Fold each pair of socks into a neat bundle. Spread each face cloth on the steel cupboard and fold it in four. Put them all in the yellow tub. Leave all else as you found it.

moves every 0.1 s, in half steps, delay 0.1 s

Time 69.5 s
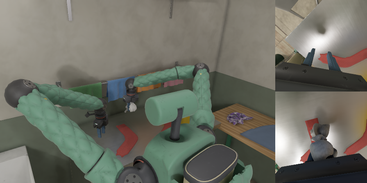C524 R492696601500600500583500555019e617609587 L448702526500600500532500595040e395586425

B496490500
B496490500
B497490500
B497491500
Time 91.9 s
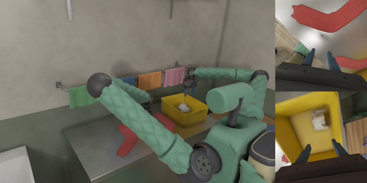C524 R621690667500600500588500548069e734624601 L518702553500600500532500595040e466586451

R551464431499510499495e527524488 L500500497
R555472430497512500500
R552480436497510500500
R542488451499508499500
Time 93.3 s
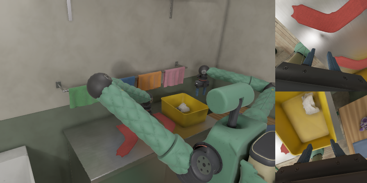C524 R637681646500600500592500539060e754644591 L518702553500600500532500595040e466587451

R507500496499502501500
R507500496499504501500
R507500496
R507500496501504501500e478456509
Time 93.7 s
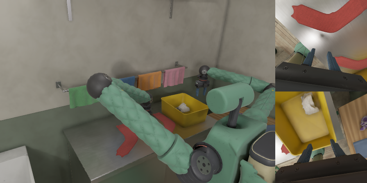C524 R638681646499600499593501537060e754645591 L518702553500600500532500595040e466587451

R509500495500504503500e481454506
R512500495500506503500
R511502498499506501500
R511502498499506501500e483458508
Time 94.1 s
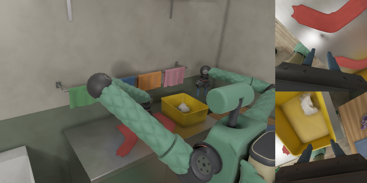C524 R639681646497600500594503533060e756647590 L518702553500600500532500595040e466587452

R512502495499506501500e484456506
R512502495500508503500e486458505
R513504496500508503500e486458505
R514504495498508504500e487458504
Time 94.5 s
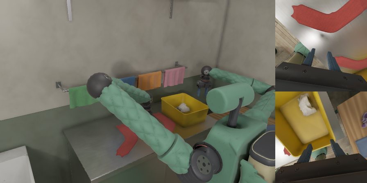C524 R641682647496600499596504529060e757649589 L518702553500600500532500595040e465587452

R516504494497508503500e487456504
R516504494497508503500e487456504
R516506494497508503500e490460504
R514506492498510504500e490462504
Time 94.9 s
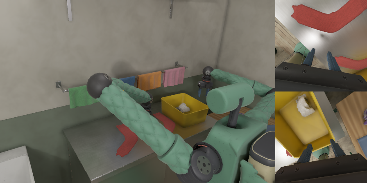C524 R643683647493600498597507523060e759654588 L518702553500600500532500595040e466587451

R514508492498510504500e491462502
R514508492497510506500e491458502
R514510492496510504500
R513510491496508504500
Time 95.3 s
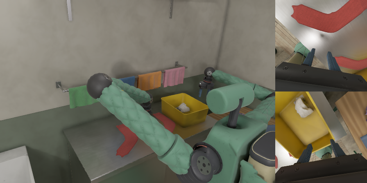C524 R645685647490599497598510516060e760663588 L518703553500600500532500595040e465587451

R509512489497508506500
R506510489497508506500
R503510489496508504500
R500512489496508504500
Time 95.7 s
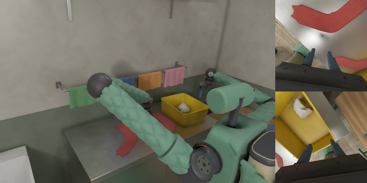C524 R645687647486599496598515509060e759674588 L518702553500600500532500595040e465587452

R483496491498506504500
R482508489496506504500
R492512488496508504500
R498518486494510505500
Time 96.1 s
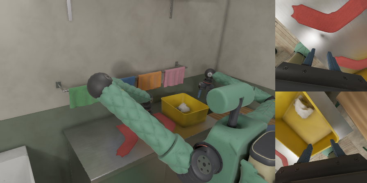C524 R642688646483598494598517503060e760668588 L518702553500600500532500595040e465587452

R498510489495508507500
R495510488495508507500
R503530489494510505500e501426499
R505530487494510505500e503434500
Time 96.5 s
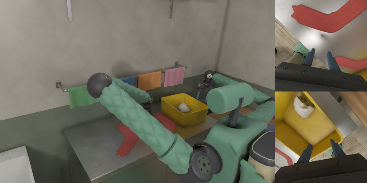C524 R639691646478597492598521496060e760672588 L518702553500600500532500595040e466587452

R505524487493510507500e507432496
R508518482494510505500e509422495 Le493520528
R502520473494508503500e497474508
R494490476500508506500e478544523 Le494516532
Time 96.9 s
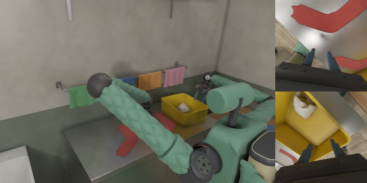C524 R635696647474596488596525488060e762653585 L518703553500600500532500595040e465586452

R473494479500508508500e461646552
R457500488497508511500e442662567
R447498492495508510500e436630570
R449498490495506507500e438594563
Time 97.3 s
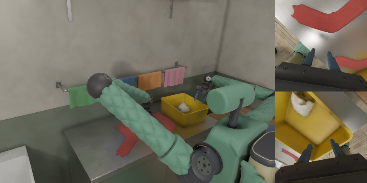C524 R633695643470595489595528484060e761662587 L518702553500600500532500595040e466587452

R457498486496506504500e446568553
R464496484497506503500e449552548
R468494486497504503500e452542545
R468498489497504503500e447540546
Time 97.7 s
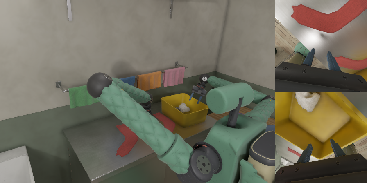C524 R623695642467593487593530478060e755670593 L518702553501600500532500595040e466586451

R466498490497504503500e443538547
R465498489497504500500e443532547
R467500487497502497500e444526546
R468498486e442522546
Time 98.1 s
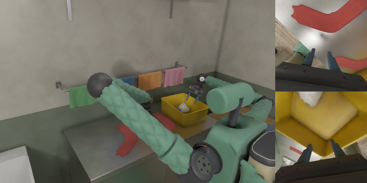C524 R616695640466593485592530475060e750672597 L518702553500600500532500595040e466586452

R469498485499500496500e443518544
R471496483497500494500e439518546
R471496483499500493500e440512544
R472498485500500494500e445506540
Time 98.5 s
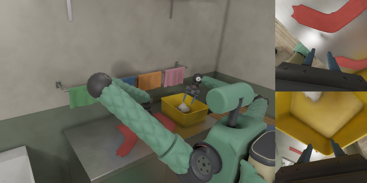C524 R609694637469594484593527474060e744673602 L518702553500600500532500595040e466586452

R474496486502500493500e446504539
R474494486502500493500e442502540
R475492485502500493500e439498540
R475492485502500493500e442496537
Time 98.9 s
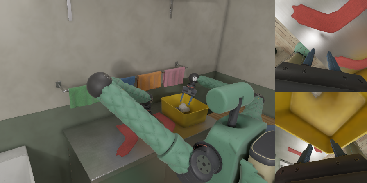C524 R603694635474595484594522475060e738671607 L518702553500600500532500595040e466586452

R478492488502500493500e443490536
R481492488503500492500e446490533
R481492488503500492500e446492533
R481488488503500492500e446484530 Le495520530
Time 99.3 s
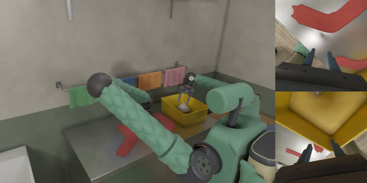C524 R598692632480597486595516475060e730667611 L518702553500600500532500595040e466586452

R483490488505502493500e449486528
R485490489505502493500e451486526
R486490491505502493500e452482525
R486488491505500493500e452484525
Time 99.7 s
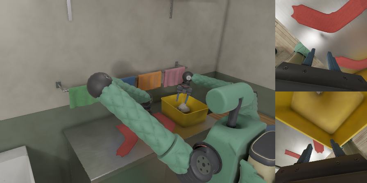C524 R594690631485598489596512474060e727663613 L518702553500600500532500595040e466586452

R489488491505500493500e454486524
R490490493505502493500e457480521
R490490493503502494500e458480520
R490490493503502494500e458482520
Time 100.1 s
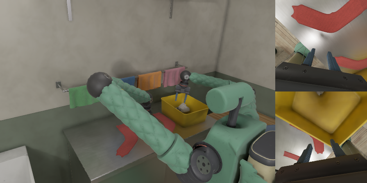C524 R592688629490599492596507474060e722657615 L518703553500600500532500595040e466586452

R493490493505502493500e458484520
R495490494505502493500e460482518
R495490494504502496500e461486517
R495490494504502496500e458486517
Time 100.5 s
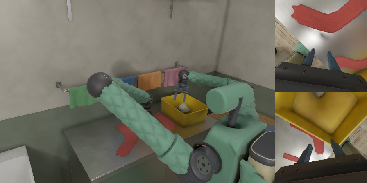C524 R590686629494600495596504473060e720653616 L518702553500600500532500595040e466586452

R497492494503500494500e463484516
R497492494503500494500
R496492496503502497500
R496494496503502497500e467492514
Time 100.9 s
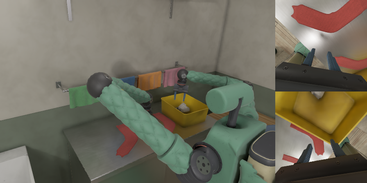C524 R590685628497600497596502472060e718650617 L518702553500600500532500595040e466586452

Re468490513
R499494496503500497500
R499496496
R499496496
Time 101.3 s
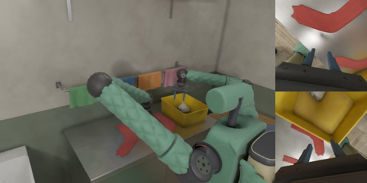C524 R589684628499600500596500471060e716647617 L518702553500600500532500595040e466586452

R499496496501502499500
hold
R499500496500500500500
R500500497
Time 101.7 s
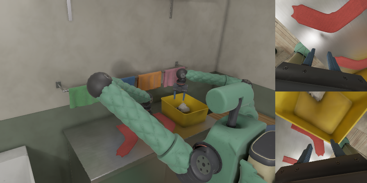C524 R589683628500600500596500470060e716647617 L518702553500600500532500595040e466586452

hold
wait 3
R499500496
R497500494
hold
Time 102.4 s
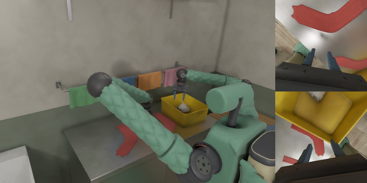C524 R589683628500600500596500471060e716647617 L518702553500600500532500595040e466586452

hold
hold
R490502498501504499500 L507502502
R479506503503510497495e448492521 L517502506500502500500
R460516510504518496500 L529506517500504500500
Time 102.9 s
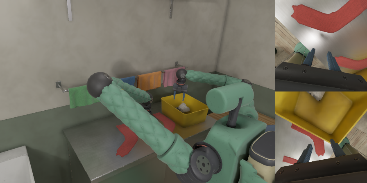C524 R588683628500600500595500470060e715647618 L519703553500600500532500595040e466586452

R446522515506526495491 L540510523500504500500
R440530517506532495500 L546514529500504500500
R443532520507532493496 L548516529500506500500
R444534522509532495500 L551518529500506500500
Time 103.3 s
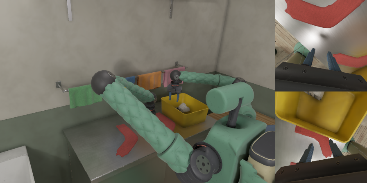C524 R578688632504600503588498453051e704645621 L526704558500600500535500594040e470586461

R449534525509532495496e410502523 L549518526503506500500e520530577
R456538529509532495500e413504521 L550520527503506500500e522530577
R462540532507528496500e417512519 L548522529e521536579
R465546538507522496500e421520518 L551526532500502500500e521542581
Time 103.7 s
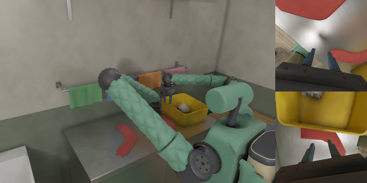C524 R566697639511599507573497431043e687644625 L538709566500600500539500592040e477587477

R467550541506518497496e423524517 L551528532e522544580
R469552543506516497500e424528515 L550530530e522546577
R469554540506514497500e423530514 L548532529e521548576
R472558537506514497500e424532513 L547534527e520552574
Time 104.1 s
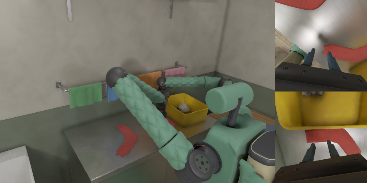C524 R560707647514599509564498423039e680646627 L547714573500600500540501592040e483589486

R475560534506514497497e426534511 L542538524e518554570
R479562533506512497500e430538510 L535542520e514556566
R482562528504508499500e435542509 L529546517e510560561
R491566525e445544508 L522550512e506562557
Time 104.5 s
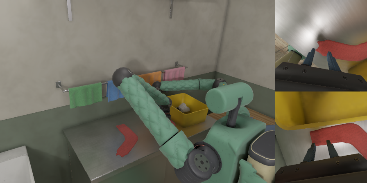C524 R554721656518598511555499417036e670651629 L556724579500600500540500592040e490594500

R496564522e452544507 L518552508e504564551
R501546516 L513538505e498556540
R502528509 L506526500e492550529
R501512501 L501512499
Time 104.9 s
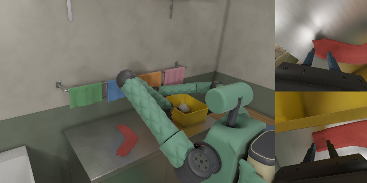C524 R553732661518598511554499416036e669655629 L559733581500600500540500592040e493598505

hold
hold
hold
hold
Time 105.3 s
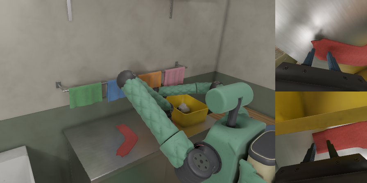C524 R553734661518598511554500416036e669656629 L559734581500600500540500592040e493599506

hold
R500500497 L503500497
R500500497 L503500497
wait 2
R500504497 L501504499
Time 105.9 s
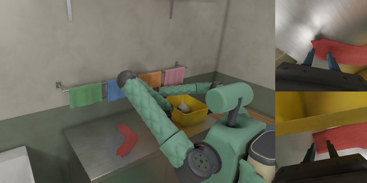C524 R553734661518598511554500416036e669656629 L560734582500600500540500592040e493599506

R500512497 L500512500
R502518496 L500518500
R503518497 L501520499
R501514499 L501518499
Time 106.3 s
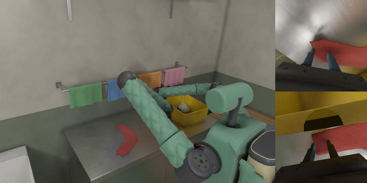C524 R553737661518598511554500416036e668657629 L560737582500600500540500592040e493601507

R500510497 L501512499
R500506497 L501506499
R502506496 L502506496
L502506496
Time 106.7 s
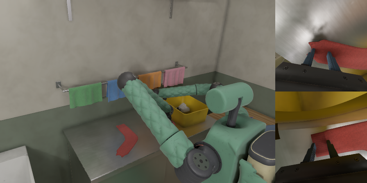C524 R553739661518598511554500416036e669658629 L560739582500600500540500592040e493602508

L500506497
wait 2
R501508499
hold
R500506497500500500494 L501506499500500500494
R502506496 L503506500
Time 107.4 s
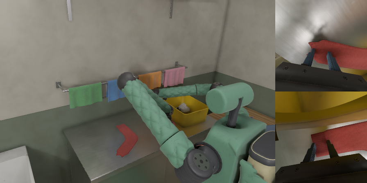C524 R553739661517598511554500416036e669659629 L560739582500600500540500592040e493603509

R503506494500500500490 L501506501500500500490
R505506493 L501504501
R505506493500500500496 L503504500500500500494
L504504502
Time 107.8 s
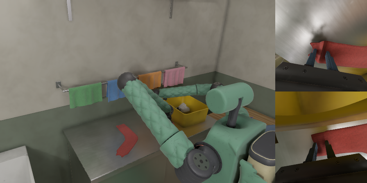C524 R554739661517598512554501416022e669659629 L560739583500600500540500592024e493603509

R503506494499500499495 L503504503500500500495
R503506492 L503506503
R503506492501500499495 L501504501500500500495
L501504501
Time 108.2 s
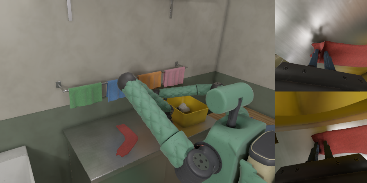C524 R554739660517598511555500416013e670659629 L561739584500600500540500592014e494604509

R503506494500500500497 L501504501500500500495
R505506493 L503504503
R505506493499500499497 L504506502500500500497
R505506493 L504506502
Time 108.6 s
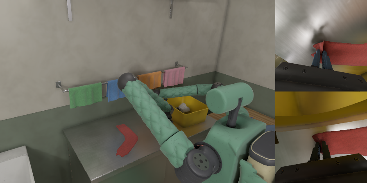C524 R555739659517598512555500416005e671659629 L561739585500600500540500592004e494604510

R502506493 L503504503
R503506494 L503504503
R503506494 L503506503
hold
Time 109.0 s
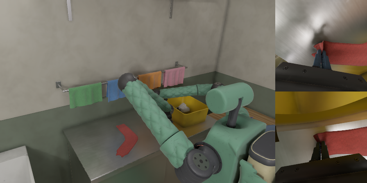C524 R555739659517598512555500416005e671659629 L561739585500600499540501592004e494605511

hold
hold
L501504501
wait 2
R502502496 L501500499
R503494494 L503492497
R503482492 L503480494
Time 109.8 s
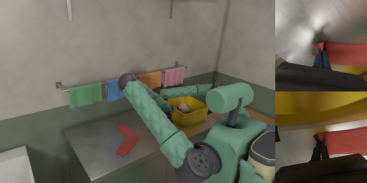C524 R555738658518598511555500416005e671659629 L561739585500600499540501592004e494604510

R500468489 L502466490503498500500
R498452483 L499452484
R497444479500502500500 L496444481503500500500e482496484
R490444474 L491442476
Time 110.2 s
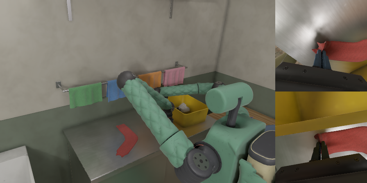C524 R555731657517598511555500416005e672657629 L561732583500600500539500592003e493601507

R484442471e453488502 L487442471501500501495
R475438464e448484502 L479440465
R468438456 L472444461
R462450453 L465454456
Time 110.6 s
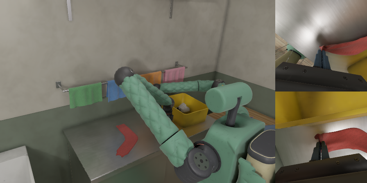C524 R553720652517598511554500416005e671651628 L559721578500600501540499592001e490592498

R462468456 L458458457
R462474465 L456454464
R462478465 L456430464e468504462
R459478459 L456424461e469500458
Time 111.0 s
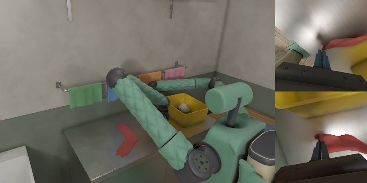C524 R544712643518598511554500416005e664648628 L550716569502600500540499592001e482590487

R458476454 L454428459e470504459
R456482456 L456498456e467526479
R470498476 L470526476
hold
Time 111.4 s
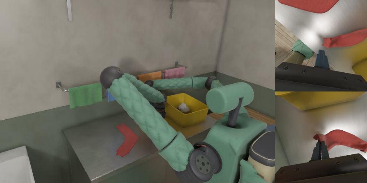C524 R535708634518598511554500416005e654646628 L541709560500600501540499592000e477586473

R500506506
L504502499
hold
hold
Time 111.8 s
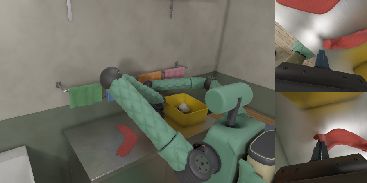C524 R535709635518598511554500416005e654646628 L541709562500600500539500592000e477586474

hold
hold
hold
hold
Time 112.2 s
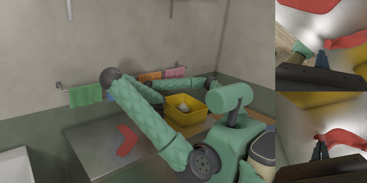C524 R535709635518598511554500416005e654646628 L541709561500600501539499592000e477586473

hold
R502500496 L500502494
hold
hold
